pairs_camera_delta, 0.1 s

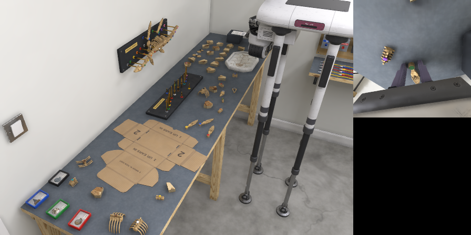R 641 -609 2564, 17 65 74, -78 -37 50, 30. Base. Camera 1062, -1 -80 -60

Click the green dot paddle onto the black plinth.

position x=+0 y=+2 z=+2 rotation rx=-0.1 ry=+0.0 rz=+0.0 grip=-30 | base forward=+0 left=+0 turn_left=+0.0
